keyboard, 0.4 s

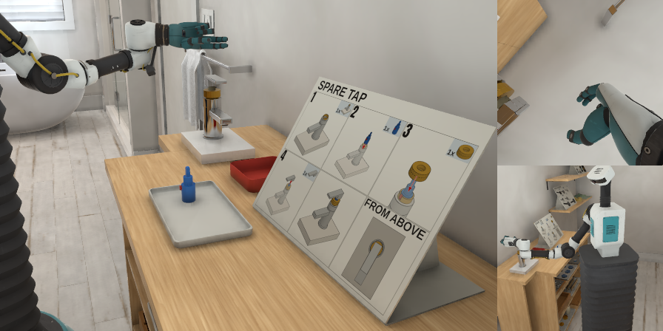R -93 145 1414, 84 -7 -54, 55 15 82, 62, tips 15 9 124, 24 86 126, 6 85 125, -10 40 66, -21 39 60. Base. Camera 1286, 0 34 94, 100 0 0

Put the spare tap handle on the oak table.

> a16 f26 s12 i27 e22 j15 x1
